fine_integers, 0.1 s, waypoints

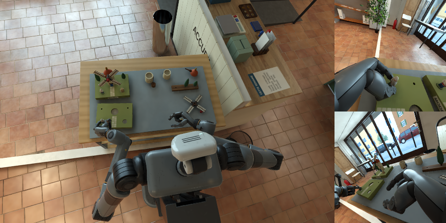R 329 -42 141, -12 89 -44, 99 13 1, 14, tips 17 25 124, 25 67 124, 6 44 75, -13 40 67. L 403 382 71, 75 -4 -66, 15 -96 24, 3, tips 16 -31 123, 24 -56 125, 6 -45 64, -14 -43 56. Base. Camera 32 136 1184, 33 -14 -93, -15 -98 10
32916,-4223,14148,-14118,-16175,-8911,1354,1704,2549,12350,2537,6727,12438,560,4378,7479,-1311,4028,6659,40259,38191,7070,27050,3594,12116,315,1614,-3110,12302,2434,-5649,12456,560,-4502,6376,-1357,-4296,5622,0,0,0

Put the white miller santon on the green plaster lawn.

33012,-4160,14194,-14203,-16259,-8901,1369,1717,2632,12372,2533,6732,12436,560,4379,7490,-1343,4000,6512,40297,38380,6370,27040,3507,12120,0,1948,-4327,11986,2341,-4521,12044,560,-4510,6378,-1338,-4305,5624,-34,0,4
